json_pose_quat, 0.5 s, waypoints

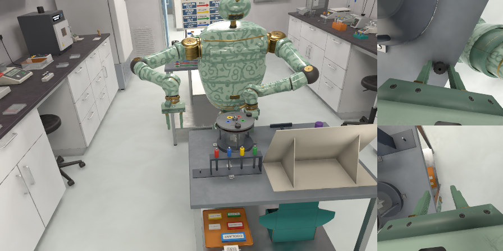R 480 -348 146, 20 0 -98, 0 -100 0, 50. L 326 55 14, 1 0 -100, -100 -8 -1, 40. Base. Camera 1685 -284 821, -87 0 -49, 4 100 -7
{"right": {"position": [0.480, -0.348, 0.146], "rotation": [0.001, -0.995, -0.001, -0.102], "gripper": 0.050}, "left": {"position": [0.326, 0.055, 0.014], "rotation": [0.002, -0.735, 0.678, -0.001], "gripper": 0.040}, "base": [0.000, 0.000, 0.000]}

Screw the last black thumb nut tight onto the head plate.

{"left": {"position": [0.326, 0.055, 0.027], "rotation": [0.004, -0.744, 0.669, -0.003], "gripper": 0.000}}
